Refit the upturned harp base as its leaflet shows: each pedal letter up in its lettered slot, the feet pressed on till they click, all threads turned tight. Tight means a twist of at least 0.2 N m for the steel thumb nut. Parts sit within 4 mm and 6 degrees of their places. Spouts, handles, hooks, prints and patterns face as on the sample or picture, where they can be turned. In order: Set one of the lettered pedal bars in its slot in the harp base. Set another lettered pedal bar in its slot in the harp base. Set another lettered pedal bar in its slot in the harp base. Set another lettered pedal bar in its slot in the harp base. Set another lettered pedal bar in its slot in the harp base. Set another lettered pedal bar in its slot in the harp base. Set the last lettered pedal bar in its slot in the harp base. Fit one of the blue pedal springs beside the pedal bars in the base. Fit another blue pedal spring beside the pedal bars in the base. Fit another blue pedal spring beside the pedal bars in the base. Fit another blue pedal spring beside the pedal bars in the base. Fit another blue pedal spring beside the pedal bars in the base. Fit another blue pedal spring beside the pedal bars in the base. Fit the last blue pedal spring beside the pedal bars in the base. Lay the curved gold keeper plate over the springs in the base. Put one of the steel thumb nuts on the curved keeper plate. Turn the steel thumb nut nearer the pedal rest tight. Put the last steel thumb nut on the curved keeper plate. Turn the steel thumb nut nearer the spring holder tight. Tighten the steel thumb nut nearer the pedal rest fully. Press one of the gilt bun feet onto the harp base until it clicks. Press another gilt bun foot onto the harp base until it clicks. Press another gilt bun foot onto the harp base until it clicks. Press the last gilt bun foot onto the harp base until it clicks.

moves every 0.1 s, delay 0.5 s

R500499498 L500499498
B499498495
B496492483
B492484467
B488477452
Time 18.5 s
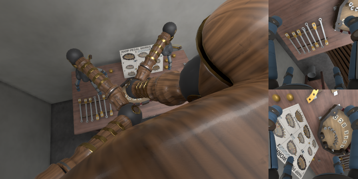C567 R555706406500600500419500442195t500390679i609500679m500609679r391500679e504659318 L426700352500600500581500558195t500610679i610500679m500390679r390500679e497636276 E464567

B484472441
B482468435
B482468433
B484470436
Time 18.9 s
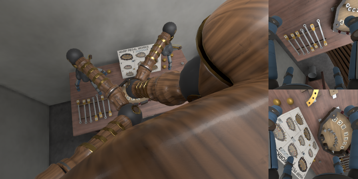C567 R556706406501600500419500442195t500390679i609500679m500609679r391500679e504659318 L427700352501600500581500558195t500610679i610500679m500390679r390500679e498636276 E464567

B486474444
B489480456
B493487470
R496498498 B497495486
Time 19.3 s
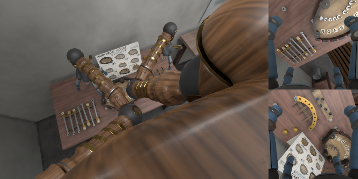C567 R556706405500600499419500442195t500390679i609500679m500609679r391500679e500659317 L427700352500600500581500558195t500610679i610500679m500390679r390500679e495636274 E464567

hold
hold
hold
hold
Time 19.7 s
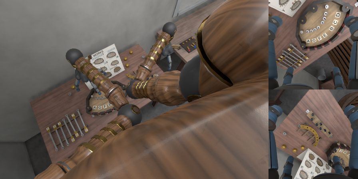C567 R553706405499600500419499442195t500390679i609500679m500609679r391500679e499659317 L424700352499600499581501558195t500610679i610500679m500390679r390500679e494636275 E464567

hold
hold
hold
hold
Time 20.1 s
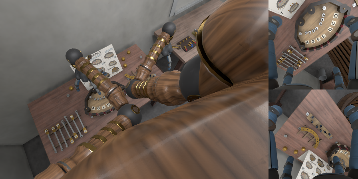C567 R555706406500600500419500441195t500390679i609500679m500609679r391500679e504659318 L426700352500600500581500559195t500610679i610500679m500390679r390500679e498636276 E464567

L497500498
R499499498t500502500i498500500m500498500r502500500 Lt500498500i498500500m500502500r502500500
R504499501500499499500t500508500i492500500m500492500r508500500 L496497503503500502500t500492500i492500500m500508500r508500500
R509498505500497497500t500512500i488500500m500488500r512500500 L492495508506501505500t500488500i488500500m500512500r512500500
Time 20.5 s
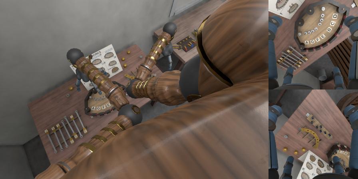C567 R555706406500600500419500442195t500390679i609500679m500609679r391500679e503659318 L426700352500600500581500558195t500610679i610500679m500390679r390500679e497636275 E464567

R515497510501494495500t500511500i489500500m500489500r511500500 L484493514509502509500t500489500i489500500m500511500r511500500
R519496515501491493500t500508500i489500500m500489500r511500500 L475490521513502512500t500492500i489500500m500511500r511500500
R520495520501487493500t500505500i489500500m500489500r511500500e509496517 L467482529518503516500t500495500i489500500m500511500r511500500
R520494523502485493500t500505500i489500500m500489500r511500500 L461475536522505520500t500495500i489500500m500511500r511500500
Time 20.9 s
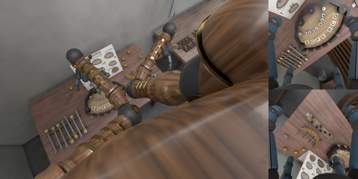C567 R555706406500600500419500441195t500392679i608500679m500608679r392500679e504659318 L426700352500600500581500558195t500608679i608500679m500392679r392500679e498636276 E464567

R516493522502486495500t500506500i489500500m500489500r511500500e518500513 L460468538524506521500t500494500i489500500m500511500r511500500
R512494518502488497500t500507500i489500500m500489500r511500500e530507506 L462462536524506522500t500493500i496500500m500504500r504500500
R509496514502490498500t500508500i489500500m500489500r511500500e535510501 L466456533524507522500t500492500i496500500m500504500r504500500
R507497511502491499500t500509500i489500500m500489500r511500500e534509499 L470452530524508522500t500492500i497500500m500503500r503500500
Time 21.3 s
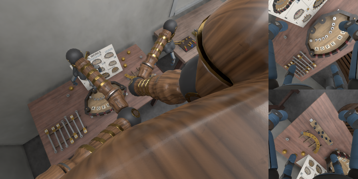C567 R562705412508600500426506433168t500406679i593500679m500593679r407500679e507659322 L416696361485598516582503557169t500595679i593500679m500407679r406500679e496639273 E464567

R504497510502491500500t500509500i489500500m500489500r511500500e532506500 L472449527524508523500t500497500i488500500m500512500r512500500
R502497509502491501500t500509500i488500500m500488500r512500500e530504501 L474447525523508523500t500502500i499500500m500501500r501500500
R501497509501492501500t500509500i488500500m500488500r512500500e528503502 L478443521522508523500t500498500i501500500m500499500r499500500
R500498508501492501500t500509500i488500500m500488500r512500500e527502502 L482442518521508524500
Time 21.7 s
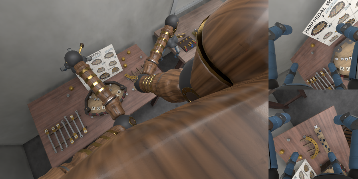C567 R570703422514599504442511420147t500413679i579500679m500579679r421500679e516659327 L399681379460578548585511552150t500587679i583500679m500417679r417500679e492646266 E464567

R500497508502492502500t500511500i487500500m500487500r513500500e526501502 L485443513520508524500
R500496508502493502500t500512500i487500500m500487500r513500500e526500503 L489444508518508524500
R500496508502493502500t500512500i487500500m500487500r513500500e526499504 L492448504516507522500
R499497507501492503500t500513500i487500500m500487500r513500500e526498504 L494453501515506520500
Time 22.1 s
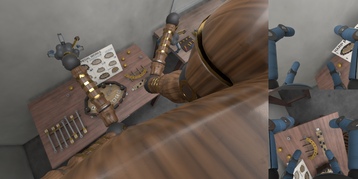C567 R571702428514599507453513413122t500425679i566500679m500566679r434500679e529662327 L387658393447543573585524547141t500583679i577500679m500423679r423500679e482655259 E464567

R498497508501492503500t500513500i487500500m500487500r513500500e527497504 L496459499513505518500
R498497508502492503500t500513499i487500499m500487499r513500499e527497504 L497465497511503517500
R498496508502491503500t500513499i486500499m500486499r514500499e527496503 L497469496510503516500
R497496508502491503500t500513500i487500500m500487500r513500500e528494504 L498472495508503514500
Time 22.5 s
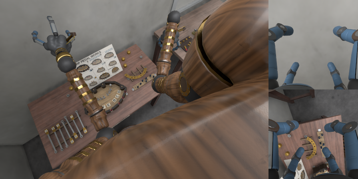C567 R571701432512599509463513408093t500438679i551500679m500551679r449500679e541663327 L382632400448504586579540546140t500580679i580500679m500420679r420500679e469662253 E464567

R496495507502492504500t500512500i495500500m500495500r505500500e527493505 L498477494507502512500
R496495506502492504500t500512500i495500500m500495500r505500500e526493505 L499481494506501510500
R496495506502492504500t500507500i497500499m500497499r503500499e525492505 L500483494505501509500
R496495506502492504500t500508495i483500492m500483492r517500492e525491505 L500483495504501509500
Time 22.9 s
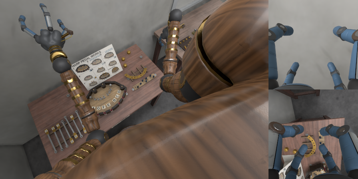C567 R570700436507599512474513404061t500455679i535500679m500535679r465500679e553662328 L380614400456477587570551549140t500580679i580500679m500420679r420500679e457665251 E464567

R495495506502492504500t500502500i498500500m500498500r502500500e525491506 L499485495504501508500
R494494506502492505500t500504499i495500498m500495498r505500498e526490506 L499486494504500508500
R492493506502492505500t500512495i486500492m500486492r514500492e528487506 L499486494504500508500
R492493506502491505500t500500501i505500502m500505502r495500502e531484506 L500484494504500508500
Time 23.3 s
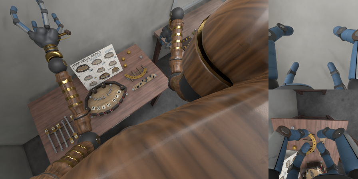C567 R569699440501599515486515402037t500470679i526500679m500526679r474500679e564660329 L380604399463462585562558553140t500580679i580500679m500420679r420500679e446666249 E464567

R490492506503490507500t500501500i499500500m500499500r501500500e535481507 L499483493504500509500e473497498
R488490506503489508500t500493504i512500506m500512506r488500506e539477508 L499482492504500511500e471497497
R486487505503488509500t500498502i507500503m500507503r493500503e543472509 L497479490505500513500
R483485504503488510500e546465511 L497476488505499515500
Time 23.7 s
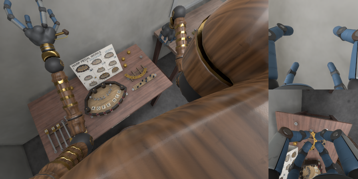C567 R566698443494598516497516401023t500476677i519500676m500519676r481500676e575656331 L380598397468453583555562556140t500580679i580500679m500420679r420500679e438666247 E464567

R479481499502490512500e538467510 L496474486505498517500
R474477493500493514500e524476507 L497472484506498519500
R472475484495500513500e511487504 L495472481506498521500
R476476475489510509500e502497502 L493473478505498522500
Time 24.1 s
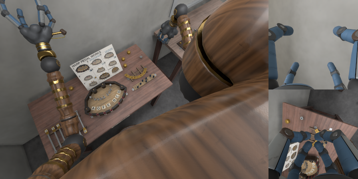C567 R561695447482597518511520403024t500477677i520500677m500520677r480500677e590649332 L379590395475445579545566560140t500580679i580500679m500420679r420500679e429666246 E464567

R481480471485518505500 L493476477503499522500
R488486473485521501500 L495481476501500522500
R494490476486522497500 L497485474500501521500
R498492478487523495500 L500491473499504519500
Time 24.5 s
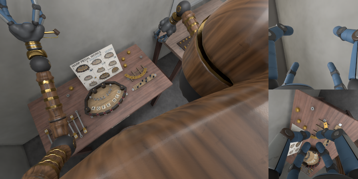C567 R550688445465592515519523405028t500476679i524500679m500524679r476500679e606636335 L379579389488434574525570567140t500580679i580500679m500420679r420500679e417664244 E464567

R501493480488524494500 L502495472498506518500
R502494481489524493500 L504501469496508518500
R502495483491523492500 L506507467493510517500
R502495484492524492500 L507513464491512517500
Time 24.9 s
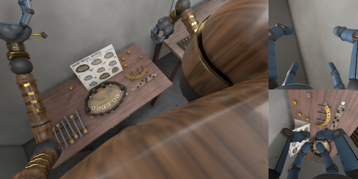C567 R545681434463593506492504400028t500476679i524500679m500524679r476500679e607637333 L378570380509431572500572570140t500580679i580500679m500420679r420500679e403660239 E464567

R503495484493525491500e495502502 L509521461488514519500
R504494484494526491500e504495504 L511528458486515520500
R505494484495527490500e515485506 L511535455483515521500
R506495485496527490500e521477509 L510540454481514521500
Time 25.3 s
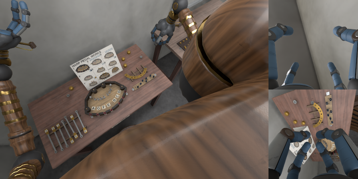C567 R546679425473596502456490411028t500476679i524500679m500524679r476500679e605640332 L380570368533440573487574566140t500580679i580500679m500420679r420500679e388655227 E464567

R505495488498524492500e521475510 L507543454481513522500
R505496490499519494500e518477510 L504545455481512522500
R504497493499514496500e511483508 L500545456481511522500
R502497496500509497500e505490506 L496544456481510522500
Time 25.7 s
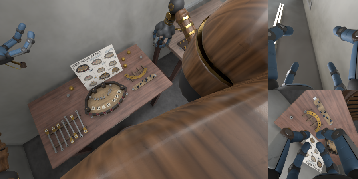C567 R548678419487599500424490435028t500476679i524500679m500524679r476500679e604641331 L386583352560466573478581555140t500580679i580500679m500420679r420500679e374646210 E464567

Re501495504 L491544456481509523500
L488543455482508523500
R500499498 L484540455483507523500
L480539455483507524500
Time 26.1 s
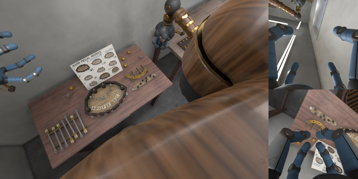C567 R551676415499600500407499464028t500476679i524500679m500524679r476500679e613631334 L388604332576507565461584536140t500580679i580500679m500420679r420500679e362632192 E464567

L475536455483506525500
L471534456484505526500
L468530456485504526500e490457488
L464527456485504526500e492460490
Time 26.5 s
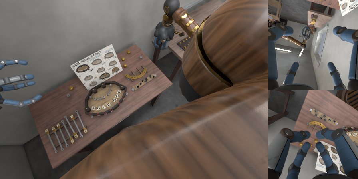C567 R551676414500600500405501469028t500476679i524500679m500524679r476500679e615629335 L384626312573547549438576520140t500580679i580500679m500420679r420500679e354615178 E464567

L460523456485504527500e493459491
L459518458486503527500e494460494
L464511465489502524500
L472506474491502519500
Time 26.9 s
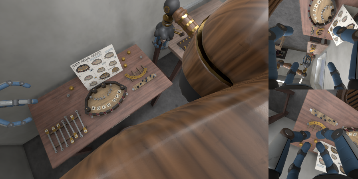C567 R551676414500600500405500469028t500476679i524500679m500524679r476500679e615629335 L371644292552580529415552509140t500580679i580500679m500420679r420500679e348596169 E464567

L480503482494502514500
L487501490496501509500
L494499495498501505500
hold
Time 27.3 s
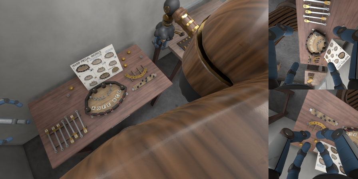C567 R551676414500600500405500469028t500476679i524500679m500524679r476500679e615629335 L353655273519598509402518506140t500580679i580500679m500420679r420500679e347579163 E464567

L501499500
hold
hold
hold
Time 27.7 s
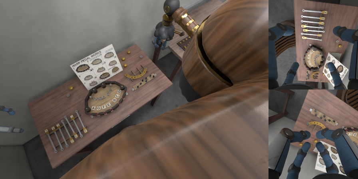C567 R551676414500600500405500469028t500476679i524500679m500524679r476500679e615629335 L344656265501600500400501506140t500580679i580500679m500420679r420500679e346570161 E464567

R501499498 L502499499
R502499498
hold
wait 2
R501501499 L501501499
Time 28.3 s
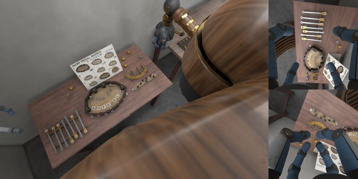C567 R551676414500600500405500469028t500476679i524500679m500524679r476500679e615629335 L344656265500600500400500507140t500580679i580500679m500420679r420500679e346570162 E464567

R501505499e499504502 L501505499e499507502
R500509499e499509502 L501509499e499512502
R500514499e499515503 L501514498e499516502
R501518499e499519502 L501518498e499520502
R501523499e499522501 L501523499e499523502
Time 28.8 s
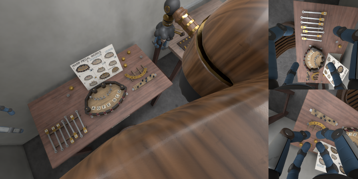C567 R551675414500600500405500469028t500476679i524500679m500524679r476500679e615629335 L344656265500600500400500507140t500580679i580500679m500420679r420500679e346570162 E464567

R501526499e498523500 L500526499e499524503
R500524498e498522501 L501523499e499523503
R500521498e499520502 L501521499e499522502
R501520499e499520502 L501520499e499521502
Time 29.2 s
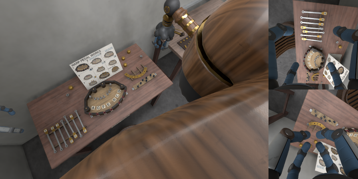C567 R551676414500600500405500469028t500476679i524500679m500524679r476500679e615629335 L344656265500600500400500507140t500580679i580500679m500420679r420500679e346570162 E464567

R501518499e499520502 L501519498e499520502
R501518499e499520502 L501519499e499520502
R501520499e499520502 L501520499e499522502
R501520499e499520502 L501520499e499521502
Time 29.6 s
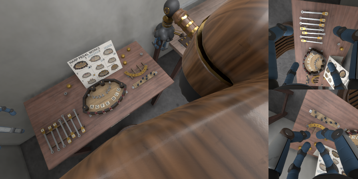C567 R551677414500600500405500469028t500476679i524500679m500524679r476500679e615630334 L344658265500600500400500507140t500580679i580500679m500420679r420500679e346571162 E464567

R501520499e499520502 L500520499e499521502
R500519499e499520502 L500519499e499520502
R500520499e499520502 L501519499e499521502
R501520499e499520502 L501520499e499521502
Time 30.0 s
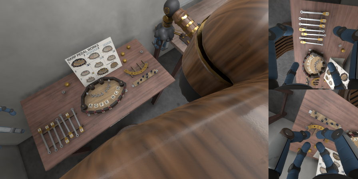C567 R551677414500600500405500469028t500476679i524500679m500524679r476500679e615630334 L344658265500600500400500507140t500580679i580500679m500420679r420500679e346571162 E464567

R501520499e499521502 L501521499e499521502
R501521499e499521502 L501521499e499522502
R500520499e499521502 L501520499e499522502
R501520499e498521502 L500520499e499522502
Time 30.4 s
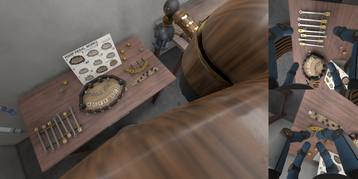C567 R551677414500600500405500469028t500476679i524500679m500524679r476500679e615630334 L344658265500600500400500507140t500580679i580500679m500420679r420500679e346571162 E464567

R501520499e499521502 L500520499e499521502
R501520499e499521502 L501520499e499521502
R500519499e499521502 L501519499e499521502
R500517499e499519503 L501517499e499520502
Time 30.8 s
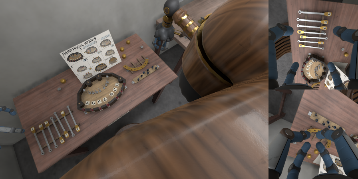C567 R551677414500600500405500469028t500476679i524500679m500524679r476500679e615629335 L344658265500600500400500507140t500580679i580500679m500420679r420500679e346571162 E464567

R501513499e500516504 L501513499e499516501
R501508499e500510503 L500508499e499510502
hold
hold
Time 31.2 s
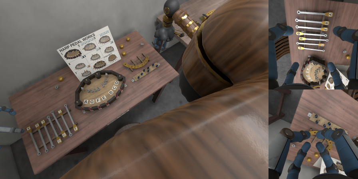C567 R551677414500600500405501469028t500476679i524500679m500524679r476500679e615629335 L344658265500600500400500507140t500580679i580500679m500420679r420500679e346571162 E464567

hold
L501500499
L501500499
E502499
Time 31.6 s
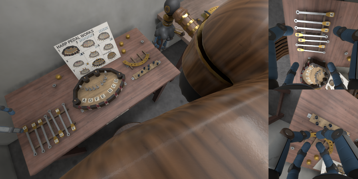C567 R551675414500600500405500469028t500476679i524500679m500524679r476500679e616629335 L344656265500600500400500507140t500580679i580500679m500420679r420500679e346570162 E464567

E519495
E548487
E579478
E598472
E598472
E577478
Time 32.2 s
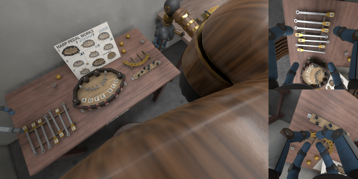C567 R551676414500600500405500469028t500476679i524500679m500524679r476500679e616629335 L344656266500600500400500507140t500580679i580500679m500420679r420500679e346570162 E464567

E546487
hold
hold
hold
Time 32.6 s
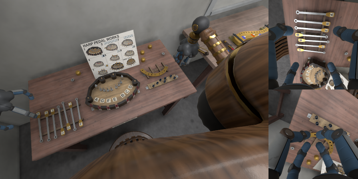C562 R597677393500600500400500496028t500476679i524500679m500524679r476500679e638630299 L358657306500600500406500534140t500580679i580500679m500420679r420500679e331571206 E480562

hold
hold
hold
L500504498500499500500t500496500i496500500m500504500r504500500
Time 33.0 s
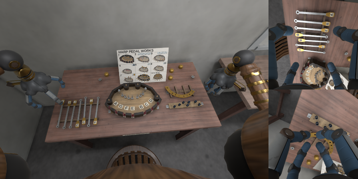C558 R635678361501600500403500522028t500476679i524500679m500524679r476500679e650631260 L381658340500600500418500557140t500580679i580500679m500420679r420500679e329572250 E495558

L501510498500497500500t500490500i490500500m500510500r510500500
L501514497500494500500t500489500i488500500m500512500r512500500
L501516497500492500500t500491500i488500500m500512500r512500500
L501518497500488500500t500490500i488500500m500512500r512500500
L502521497500484500500t500489500i488500500m500512500r512500500
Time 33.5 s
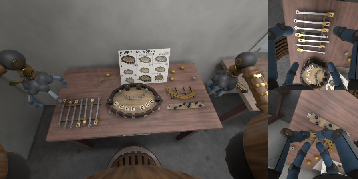C558 R636678360501600500403500523028t500476679i524500679m500524679r476500679e650631259 L382659341500600500418500558140t500580679i580500679m500420679r420500679e330572251 E496558

L501523496500482500500t500488500i488500500m500512500r512500500
L502524496500481500500t500487500i488500500m500512500r512500500
L502525496500480500500t500487500i487500500m500513500r513500500
L501525497500480500500t500487500i487500500m500513500r513500500
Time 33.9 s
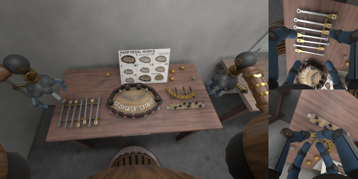C558 R636678360501600500403500523028t500476679i524500679m500524679r476500679e650631259 L382665340500600500413500549115t500568679i567500679m500433679r433500679e330576251 E496558

L501525496500481501500t500487500i487500500m500513500r513500500
L502526496501481501500t500487500i487500500m500513500r513500500
L502528496501482500500t500487500i487500500m500513500r513500500
L502529496500483500500t500489499i487500499m500513499r513500499
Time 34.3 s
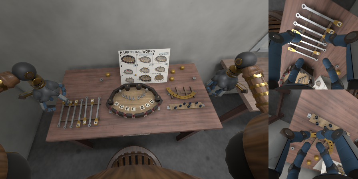C558 R636678360501600500403500523028t500476679i524500679m500524679r476500679e650631259 L383676339501600500403501523085t500552679i552500679m500448679r448500679e331584250 E496558

L502530496500483500500t500491496i488500495m500512495r512500495
L502530496500483500500t500498500i497500500m500503500r503500500e511529495
L502529496500482500500t500497499i495500498m500505498r505500498
L502528496500481501500t500488494i482500491m500518491r518500491
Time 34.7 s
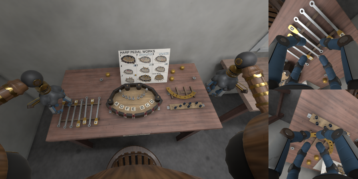C558 R636678360501600500403500523028t500476679i524500679m500524679r476500679e650631259 L383687338500600500400500493053t500535679i537500679m500463679r463500679e333594248 E496558

L502526497501481501500t500501500i501500500m500499500r499500500
L502524497501481500500t500494498i491500496m500509496r509500496
L502520497500481500500t500507504i510500506m500490506r490500506
L501515497500482500500t500499500i498500500m500502500r502500500
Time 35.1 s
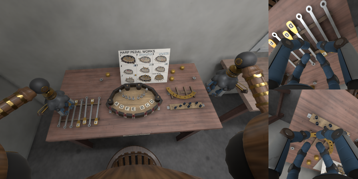C558 R636678360501600500403500523028t500476679i524500679m500524679r476500679e650631259 L384701336501600499406501467033t500526678i526500678m500474678r474500678e337606246 E496558

L500512498500486500500t500505503i508500504m500492504r492500504
L500511498500489501500t500503502
L500509499500492501500
L500507499500495500500
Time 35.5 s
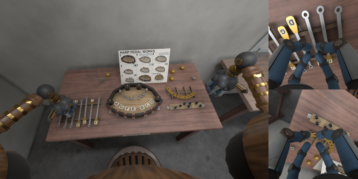C558 R636678360501600500403500523028t500476679i524500679m500524679r476500679e650631259 L385712335500600500419500441019t500520676i518500674m500482674r482500674e343617243 E496558

L500504499
hold
hold
hold
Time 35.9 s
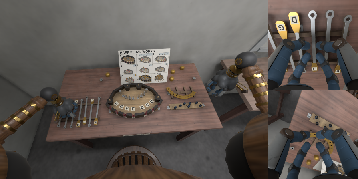C558 R636678360501600500403500523028t500476679i524500679m500524679r476500679e650631259 L385718335500600499433500426030t500525679i525500678m500475678r475500678e347624241 E496558

L498504499501500500500
L497509498
L498512498
L499513499500501500500
L500512499
